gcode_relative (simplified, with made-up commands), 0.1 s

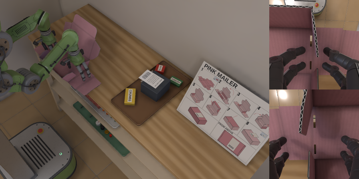R 439 -116 889, 2 0 -100, 0 100 0, 113, tips 19 -65 147, 18 65 147, -18 67 147, -18 -66 147. L 416 109 896, 1 0 -100, -1 100 0, 36, tips 18 26 147, 18 -26 147, -18 -26 146, -18 26 146. Base. Camera -73 -1092 2110, 42 43 -80, 71 -70 0

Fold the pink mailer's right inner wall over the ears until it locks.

T1 G91 G1 X11.3 Y-1.3 Z4.7 A-0.2 B-0.6 C0.3 S103.2
T1 M100 (thumb) 0.6 2.3 -0.7
T1 M100 (index) 0.0 2.9 -0.4
T1 M100 (middle) 0.0 -4.3 -0.6
T1 M100 (ring) 0.0 -2.1 -0.1
T2 G91 G1 X0.0 Y0.0 Z0.0 A0.0 B0.0 C0.0 S36.1
